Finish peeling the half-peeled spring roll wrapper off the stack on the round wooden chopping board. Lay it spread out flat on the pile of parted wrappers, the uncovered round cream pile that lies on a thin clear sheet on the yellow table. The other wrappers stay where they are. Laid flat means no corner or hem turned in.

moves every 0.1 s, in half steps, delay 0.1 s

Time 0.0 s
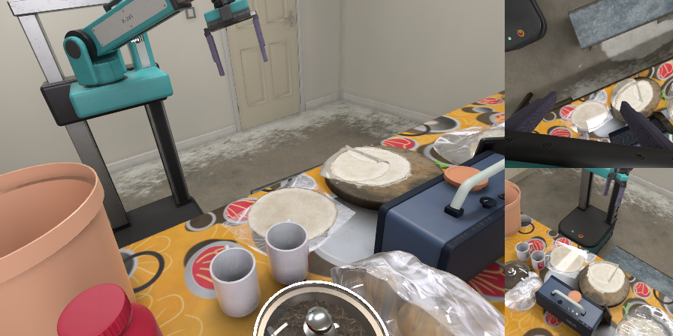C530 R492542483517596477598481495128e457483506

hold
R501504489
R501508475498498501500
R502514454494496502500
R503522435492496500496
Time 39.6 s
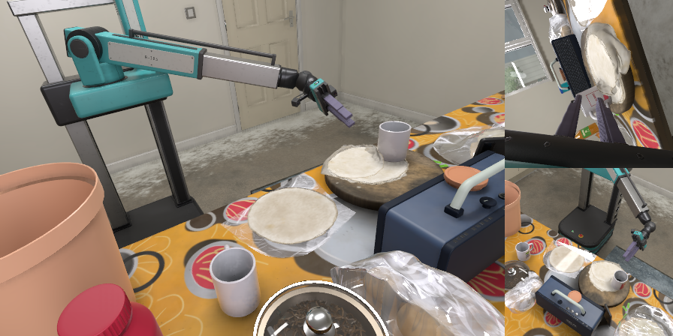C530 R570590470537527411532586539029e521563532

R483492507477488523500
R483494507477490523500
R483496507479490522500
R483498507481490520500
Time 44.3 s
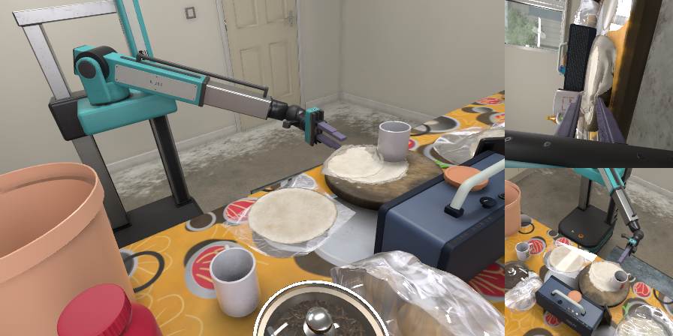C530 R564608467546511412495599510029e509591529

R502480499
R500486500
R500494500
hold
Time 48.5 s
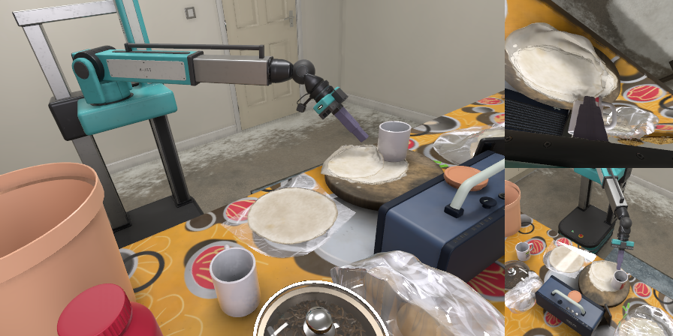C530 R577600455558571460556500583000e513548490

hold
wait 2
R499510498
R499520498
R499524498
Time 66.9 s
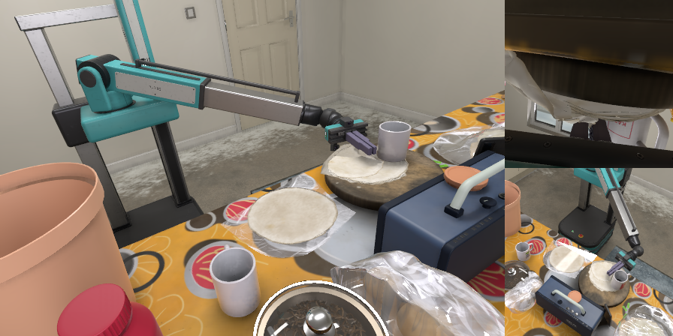C530 R577601437522501402598500522003e538593509

hold
hold
hold
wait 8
R497488497500494500500
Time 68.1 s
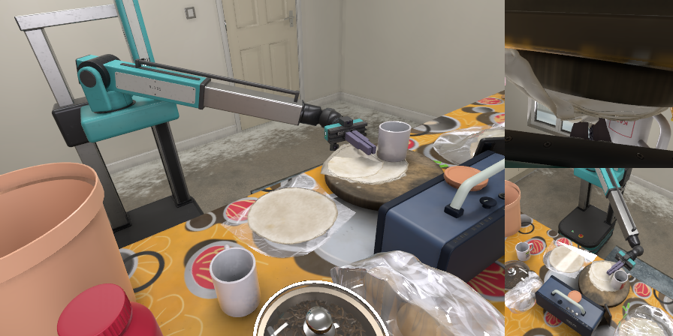C530 R576601437522501402598500522003e537593509

R494476493500490500500
R491472490502488499500
R491476490500488500500
R493484491500492500500
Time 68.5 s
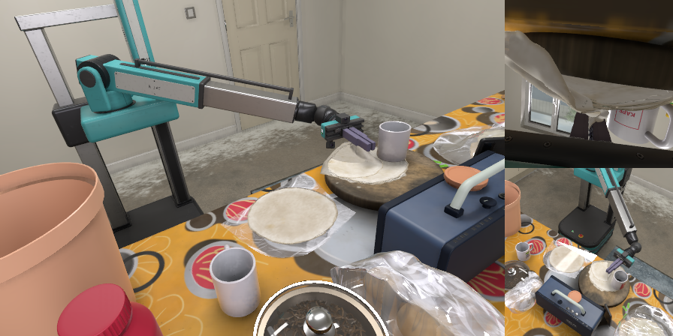C530 R575597436529502404596500529003e532589507

hold
hold
hold
hold
R499498496512498505500
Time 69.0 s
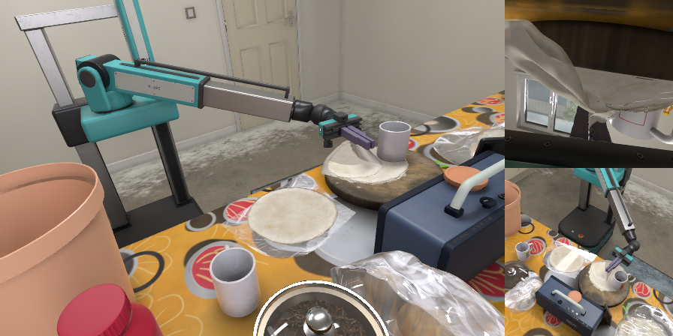C530 R575595435531502405595500531003e529587505

R498494494526494509500
R496490493530492510500
R497494497528492511500
R498498499519496507495
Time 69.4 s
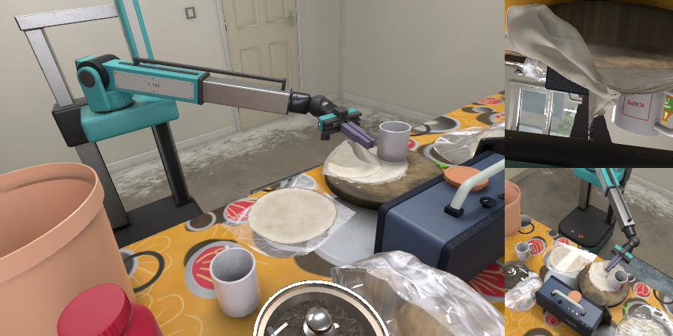C530 R574594434534516407594500534003e527577503

hold
hold
hold
hold
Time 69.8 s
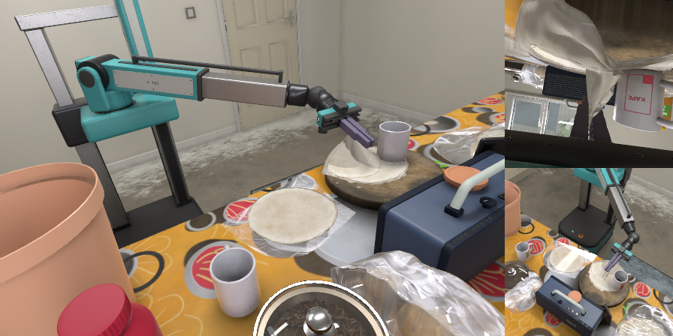C530 R574594434535525409593500536002e526572502

hold
hold
R507502502495500497500
R514508506488502495500
R518514512484504494500
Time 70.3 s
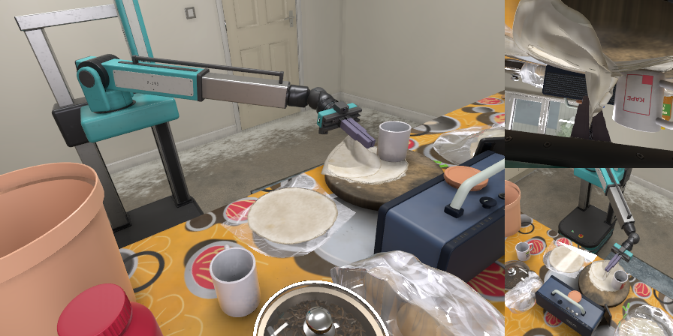C530 R575594434535522409593500535002e526573502

R516516512481504493500
R513516511484504494500
R508518506486502496500
R491512496491502496500
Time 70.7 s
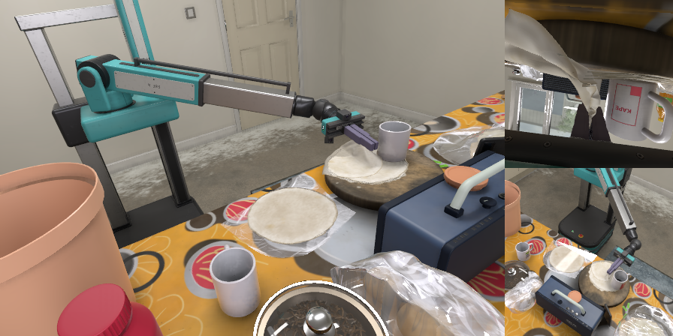C530 R578597436533510406594500533002e531583506

R472510489493502498500
R462514484496504499500
R463522486496504499500
R471528487496504499500
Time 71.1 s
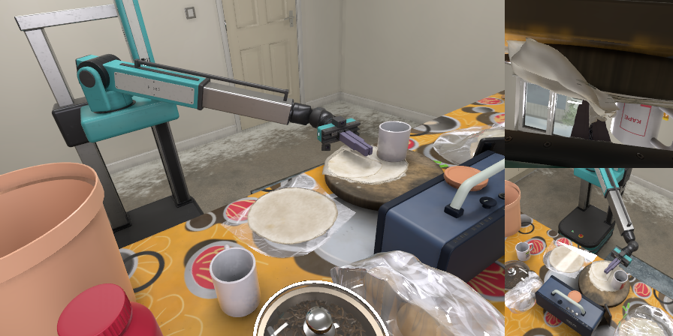C530 R573600435531505405595500531002e528589505

R479526493496504499500
R489516497
hold
hold
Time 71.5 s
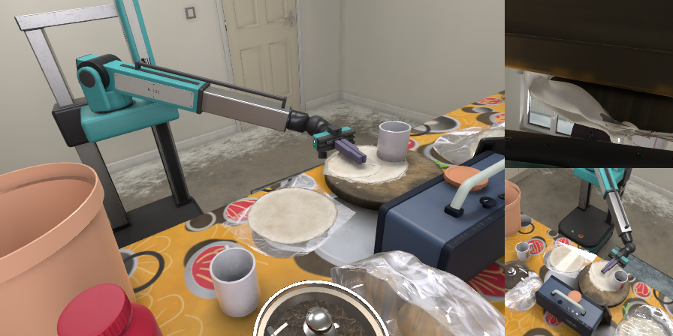C530 R569605433529502404596500529002e525595504

hold
R502500499500500500520
R502500499499498498540
R509500502499490498540
R514500504500482500540
R519500507498476501528
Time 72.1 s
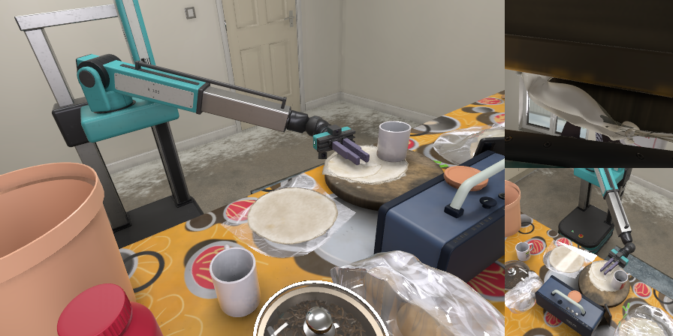C530 R570605433532502405595499532030e524596504

R521500507498476499500
R514500504500484500500
R506498500500492500500
hold
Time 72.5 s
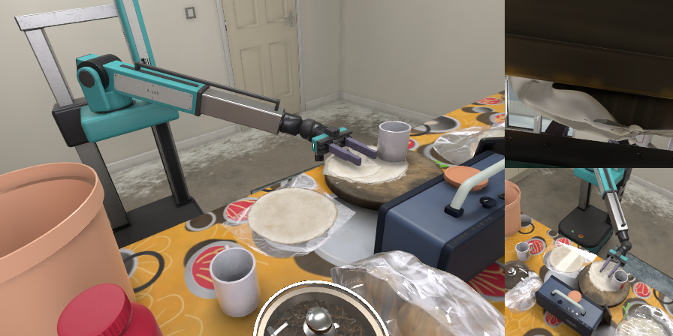C530 R573605434545501411589500545058e518596501

hold
hold
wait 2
R503506503500508500500
R505512505498514499500
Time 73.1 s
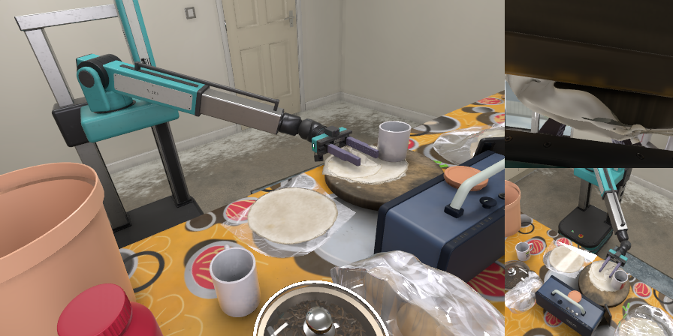C530 R573605434546501411589500546058e518596501

R507518504498512499500
R502518501
hold
R499504498
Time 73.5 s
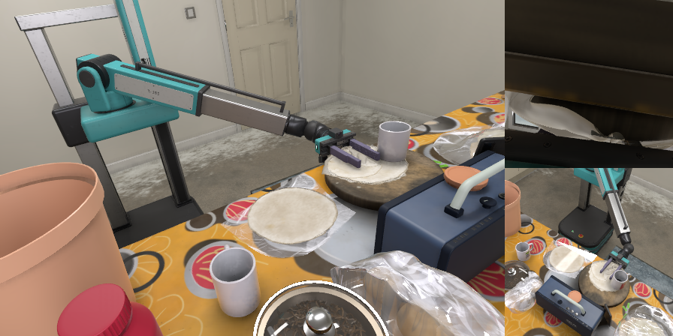C530 R574608435540500408592500540058e523599504

hold
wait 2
R499504498502500499500
R499506498502500501493
R502506499
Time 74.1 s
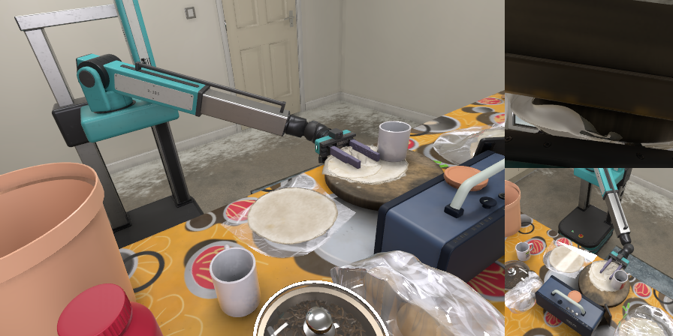C530 R574608435540500408592500540058e523599503

R502504499500500500487
R504504501
R507504502501500498481
R509504504
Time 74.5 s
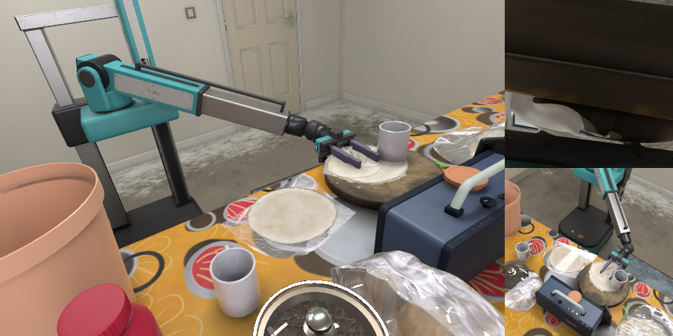C530 R574608435540501408592500540046e523599503

R509504504500500500494
R509504504
R509504504500500500497
R509504504
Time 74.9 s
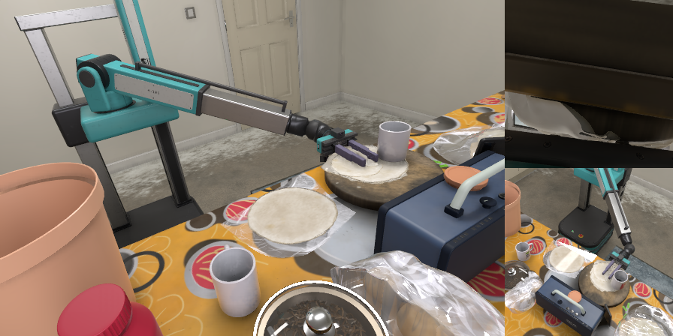C530 R576608436540501408592500540034e525599504

hold
hold
hold
R507504502500498500495
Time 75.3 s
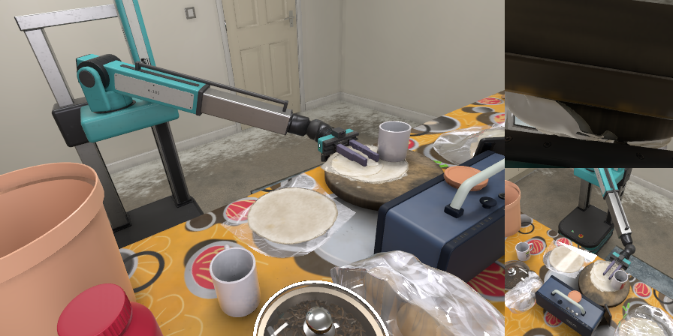C530 R576608436539501408592500539032e526599504

R509504504500498500490
R509504504
R509506504501500498493
R509506504
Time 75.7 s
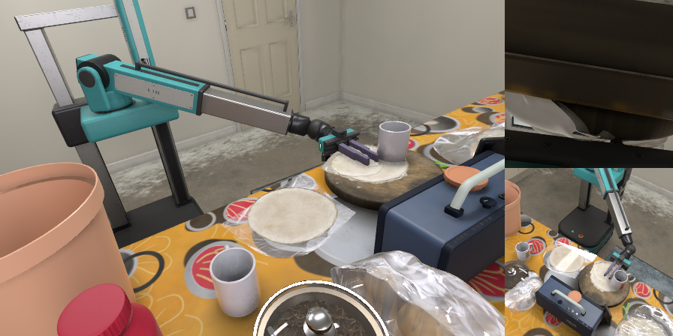C530 R578608436540501408592500540016e526599504

R509506504500500500496
R509506504
hold
R505506503502500499493
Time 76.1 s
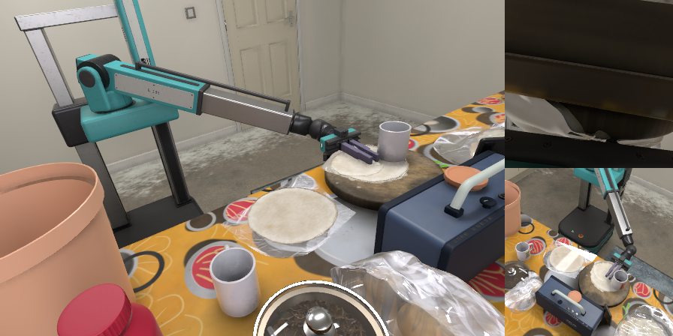C530 R579608437540501408592500540014e528599505

R507506502502500499493
hold
hold
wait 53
R500492500
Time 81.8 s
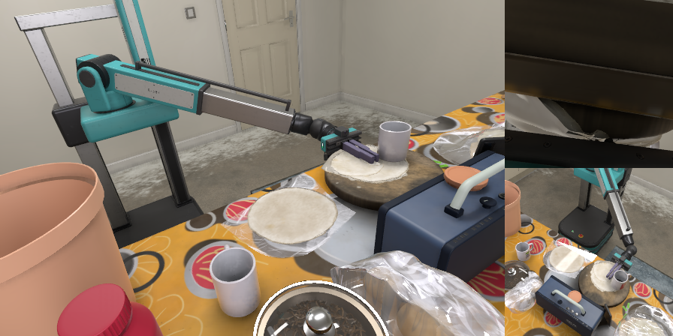C530 R579608437540501408592500540007e528599505

R497478497
R490464494499500498490
R483458492
R478460489
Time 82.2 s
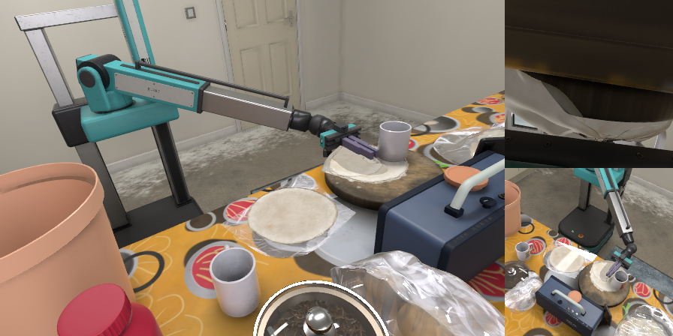C530 R578603436540501408592499540005e527595505

R475462486498500501500
R473464485
R471466485
R470470483
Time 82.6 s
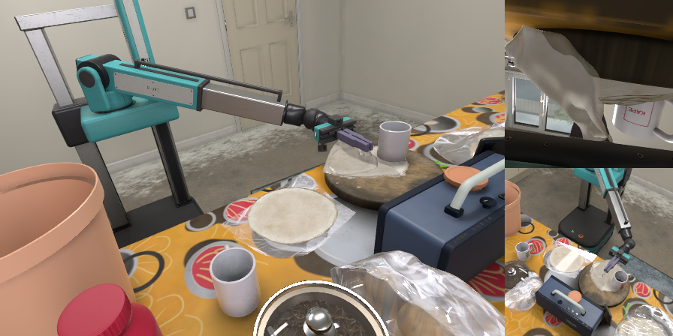C530 R573596434540501408592500540004e522589503

R473474485
R483482490
hold
hold
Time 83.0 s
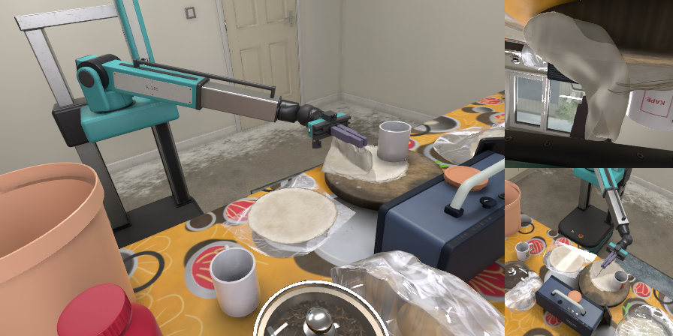C530 R568591431540500408592500540004e517584500

hold
hold
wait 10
R485486492
R468472484
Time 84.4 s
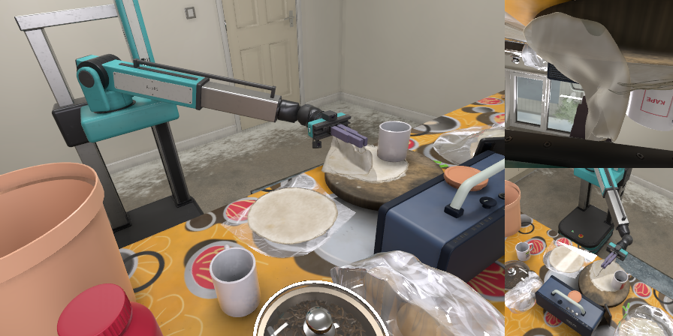C530 R568591431540500408592500540004e517584500

R459464478
R458462476
R458462475
R458460475
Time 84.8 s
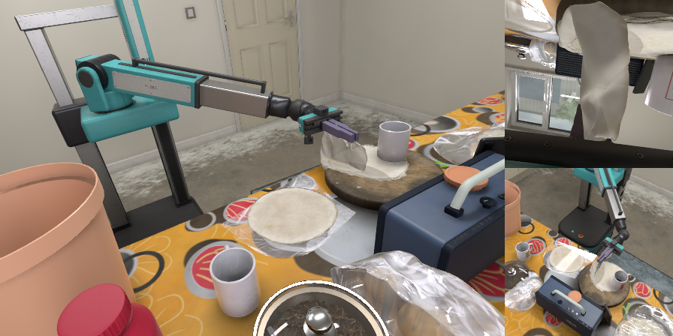C530 R560583427540501408592500540004e509578497

R458458476
R460460476
R460460476498500499500
R460458476
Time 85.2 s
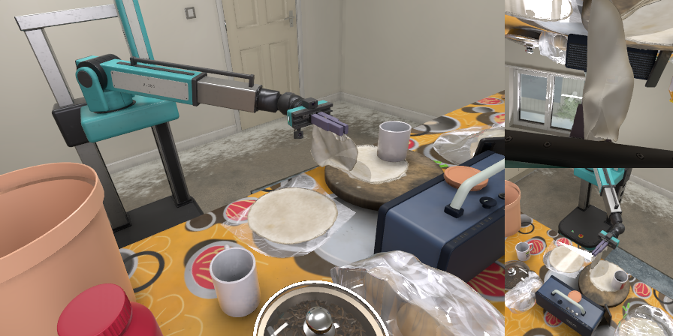C530 R551575422540500408592500540004e501570493

R460458476
R462458475
R462458475
R462458475
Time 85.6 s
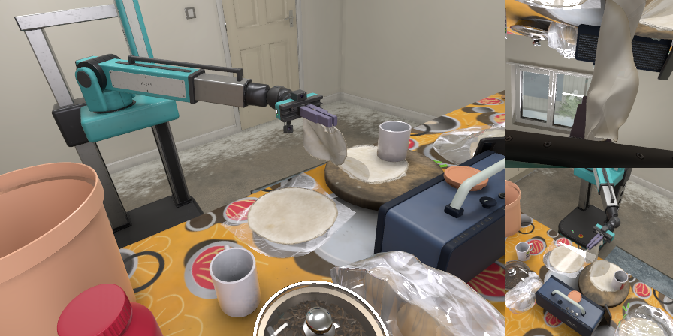C530 R543566417540499408592500540004e493563489

R465462479
R470466481
R482478486
hold
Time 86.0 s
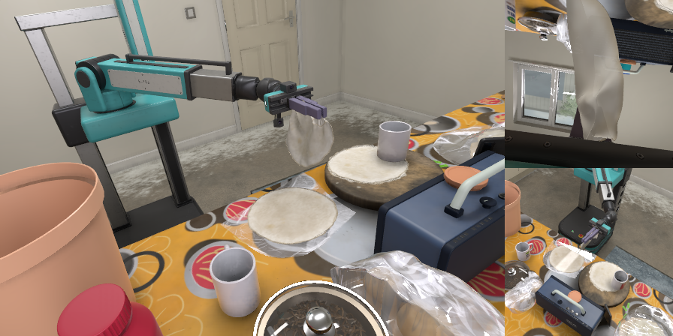C530 R536558412540499408592500540004e485556486

R500500500
hold
hold
hold
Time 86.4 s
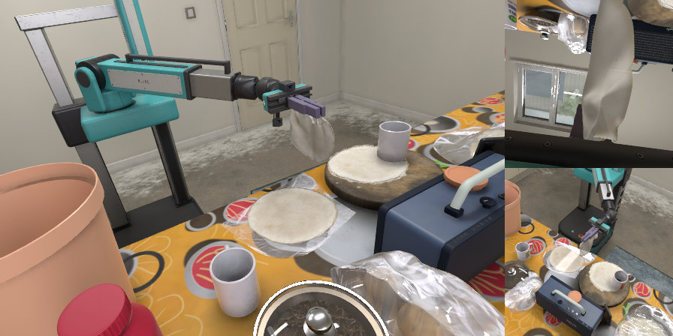C530 R536558412540499408592500540004e485556485

hold
hold
hold
hold
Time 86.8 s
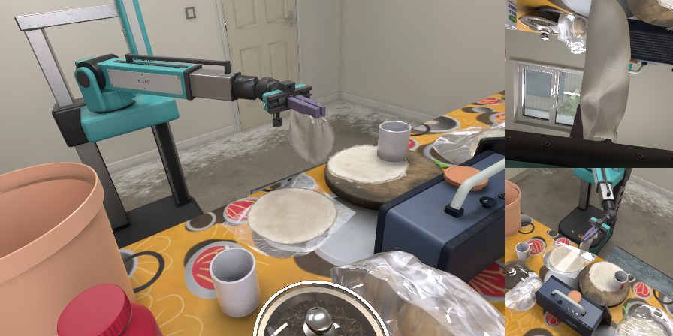C530 R536558412540499408592500540004e485556485

hold
hold
hold
hold
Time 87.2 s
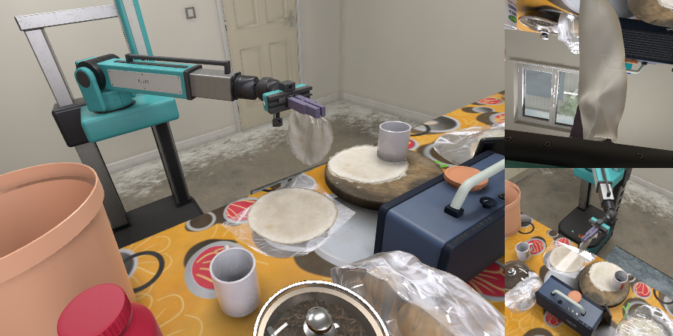C530 R536558412540499408592500540004e485556485

hold
hold
hold
hold
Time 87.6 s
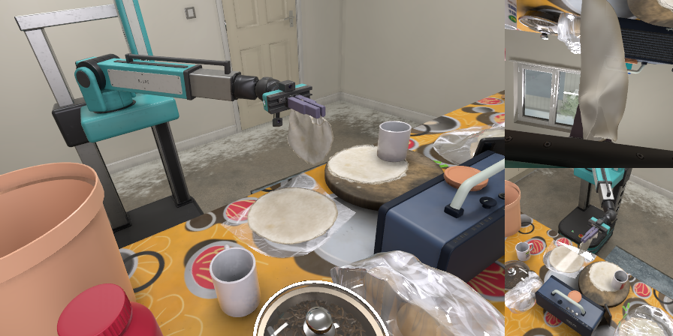C530 R536558412540499408592500540004e485556485

hold
hold
hold
hold
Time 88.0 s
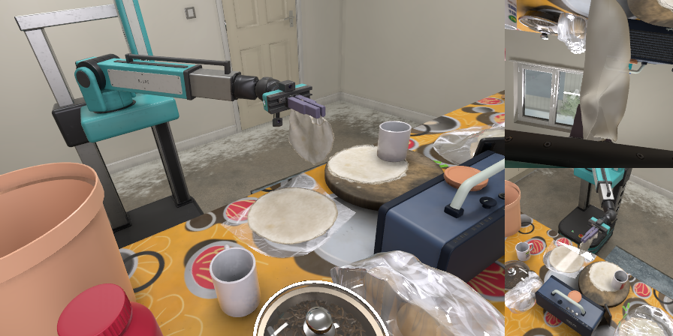C530 R536558412540499408592500540004e485556485

hold
hold
hold
hold
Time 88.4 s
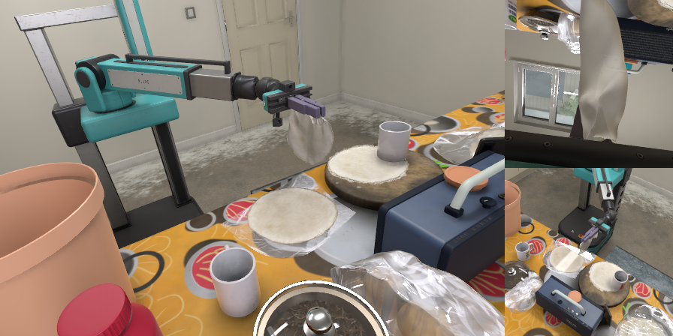C530 R536558412540499408592500540004e485556485

hold
hold
R521508494502500501500
R542518488
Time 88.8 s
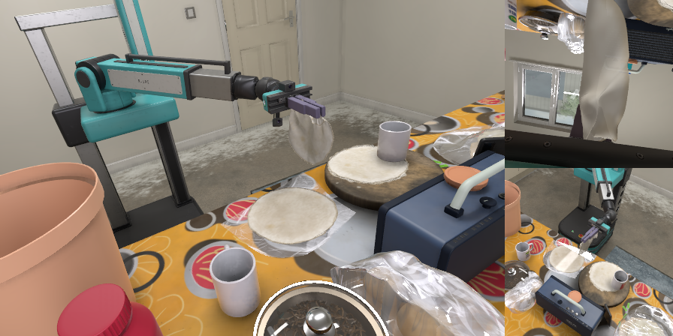C530 R536558412540499408592500540004e485556485

R554528485
R556534486
R554538487500498500500
R550542486500496500500
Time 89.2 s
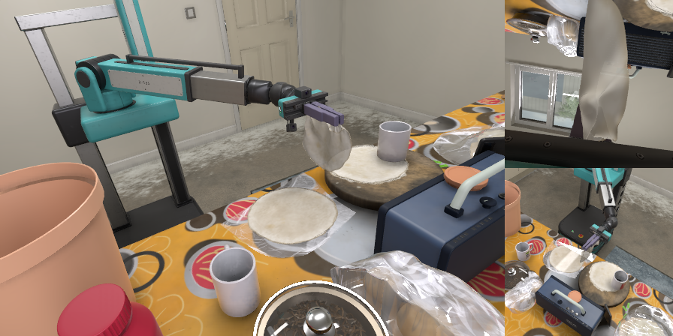C530 R546563409540500408592500540004e495560482

R540546487
R529552486
R510558483500498500500
R485560477
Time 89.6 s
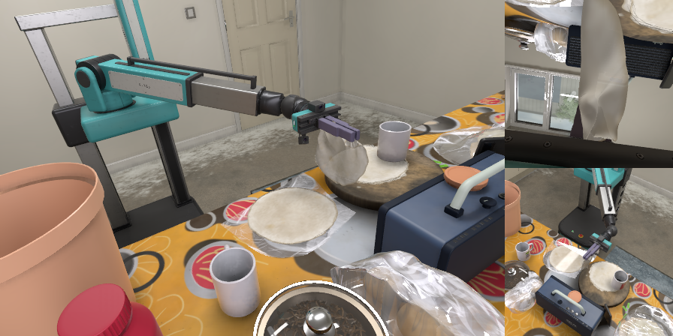C530 R554573407541500409591500541004e503568479

R454560469
R431556461502500501500
R419554456505500503500
R417556455510500506500
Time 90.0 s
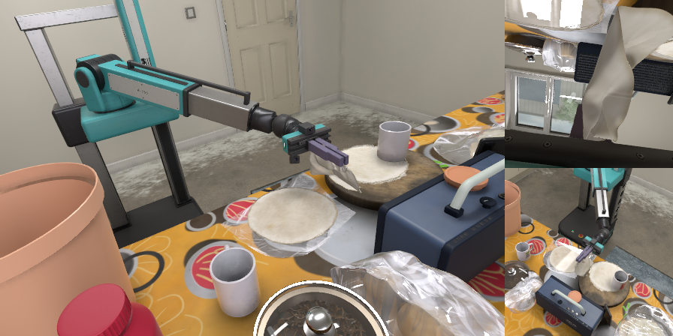C530 R544587399542501409591500542004e495579474

R419558454514500506500
R419560456517500508500
R422562458515502508500
R429560460514502506500
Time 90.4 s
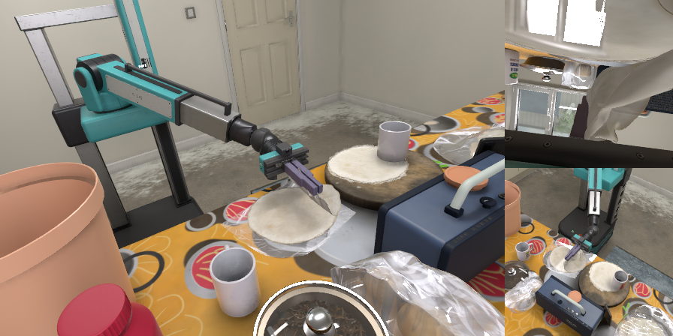C530 R527599390542511410591500542004e479583466

R443554468512500505500
R461544478509500504500
R478526489
R493510496
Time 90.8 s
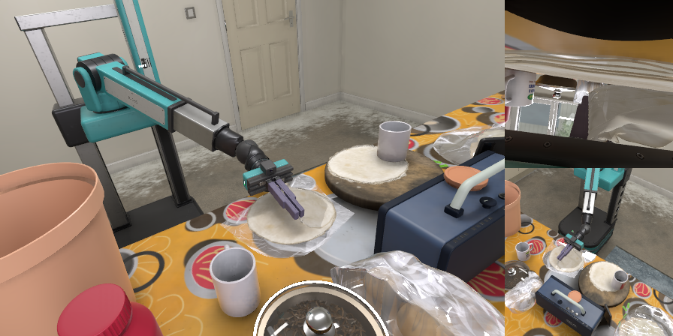C530 R517608385542519411591500542004e469587460

hold
hold
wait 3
R500506500501500502500
R500514500502500501500
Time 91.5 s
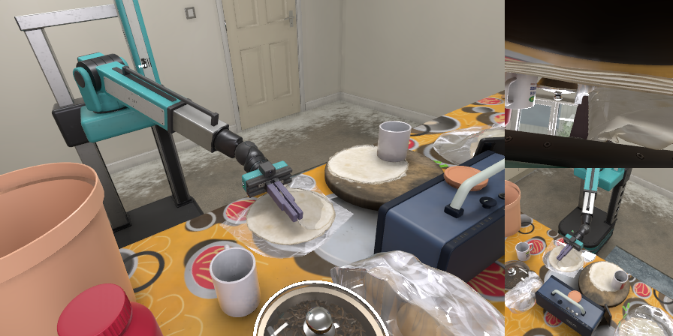C530 R516610384541519411591500542004e468588460

R502518499
R502516499
R501514502
R501512502
